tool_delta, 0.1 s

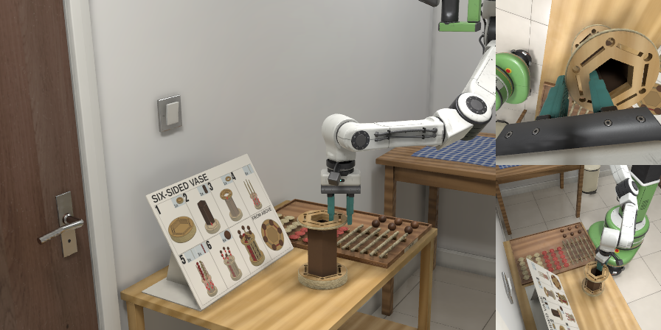R 209 607 1572, 0 100 0, -99 0 11, 33. Base. Camera 774, -1 28 96, 100 3 0

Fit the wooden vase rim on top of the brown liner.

R500499505500500500496
